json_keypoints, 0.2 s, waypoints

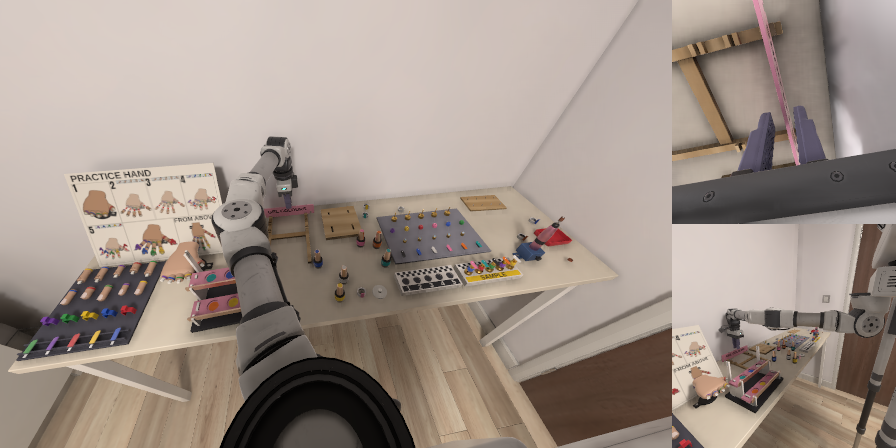R 939 49 76, 0 1 -100, 100 -2 0, 21. Base. Head -10 45. Camera 250 -14 627, 70 -12 -71, -17 -98 0
{"arm": {"points": [939.1, 48.6, 195.5, 918.5, 49.9, 75.5, 959.7, 49.0, 75.5]}, "base": [0.0, 0.0, 0.000], "head": [-0.175, 0.784]}

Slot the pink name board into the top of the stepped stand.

{"arm": {"points": [939.3, 57.6, 169.6, 920.3, 59.2, 49.6, 958.5, 58.4, 49.6]}, "base": [0.0, -0.2, 0.000]}
